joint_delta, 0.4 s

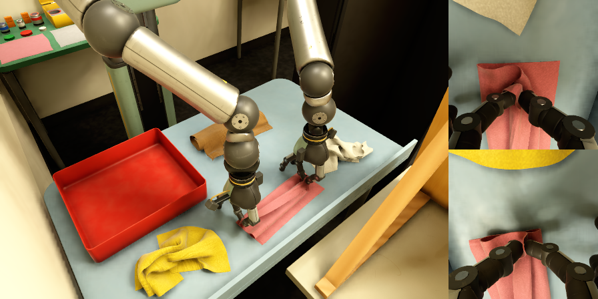R joints 80 0 -125 43 -54 13 -38, 660 -85 32, 8 0 -100, -100 0 -8, 0, tips 0 -9 144, 23 77 145, 0 8 146, -23 78 145. L joints 80 8 -122 46 -55 11 -44, 667 143 34, 8 0 -100, 100 0 8, 0, tips 0 4 145, 23 -77 145, 0 -11 149, -23 -78 145. Torso joints 819. Base. Camera 984 -375 714, -58 41 -70, 60 80 -2

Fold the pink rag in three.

R495495497489497510496501t500509496i500501500m500487494r500500500 L498500499499497503499500t500490495i500500500m500520490r500500500 B500500500
